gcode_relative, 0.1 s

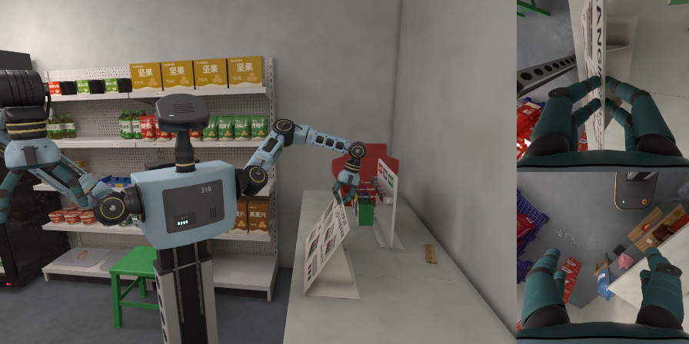R 303 -365 504, 0 0 -100, 0 100 0, 112, tips 19 -66 131, 19 66 131, -19 66 131, -19 -66 131. L 155 611 257, -17 -19 -97, 64 72 -26, 0, tips 19 5 130, 19 -9 130, -19 -9 130, -19 5 131. Base. Camera 1008 -294 701, -83 50 -25, 52 85 -4

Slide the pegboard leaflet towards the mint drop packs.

T1 G91 G1 X-0.3 Y0.0 Z0.1
T2 G91 G1 X-8.7 Y8.5 Z0.9 A0.0 B0.0 C0.0 S0.6
